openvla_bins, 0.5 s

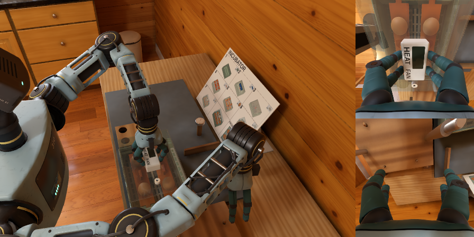R 151 212 802, 0 74 68, -12 -67 73, 112, tips 19 -66 131, 19 66 131, -19 66 131, -19 -66 131. L -92 128 986, 0 73 68, 96 -20 21, 41, tips 19 29 130, 19 -29 131, -19 -29 131, -19 29 131. Base. Camera 925, 0 -74 -68

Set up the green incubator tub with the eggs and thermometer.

128 128 128 128 128 128 255 128 128 128 128 128 128 128 128 128 128 128 128 128 129 129 128 128 128 114 128 150 133 128 99 138 128 99 138 128 158 139 128 128 128
